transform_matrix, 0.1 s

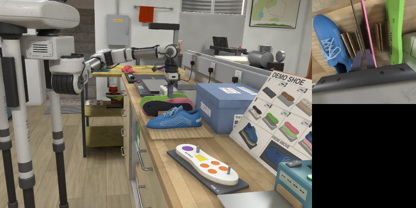R 663 277 127, 0 3 -100, -21 98 3, 13. Base. Camera 626 -1043 445, -2 96 -27, 100 4 4
matrix: -0.979 -0.206 0.000 0.663 -0.206 0.978 0.031 0.277 -0.007 0.030 -1.000 0.127; gripper: 0.013
base: 0.000 0.000 0.000

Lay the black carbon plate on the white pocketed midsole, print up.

matrix: -0.979 -0.206 0.005 0.663 -0.206 0.979 0.008 0.278 -0.006 0.007 -1.000 0.109
